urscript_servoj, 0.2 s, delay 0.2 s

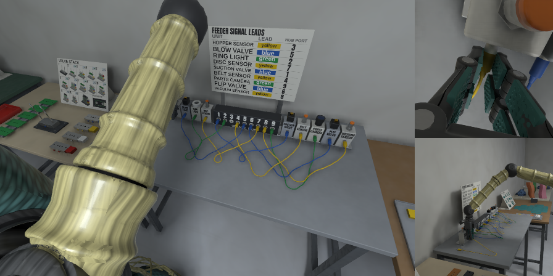R joints 110 -5 37 74 -45 -49 50, 826 124 64, 0 0 -100, 2 -100 0, 14. Torso joints 752. Base. Camera 114 -407 722, 64 30 -70, 37 -93 -7
servoj([1.9175, -0.0811, 0.6371, 1.2919, -0.7815, -0.8607, 0.8673])
rq_move(224)
set_torso([0.752])
set_base([0.000, 0.000, 0.0000])

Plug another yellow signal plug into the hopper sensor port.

servoj([1.9031, -0.0842, 0.6367, 1.2552, -0.7763, -0.8753, 0.8501])
rq_move(255)
set_base([0.000, 0.000, -0.0002])
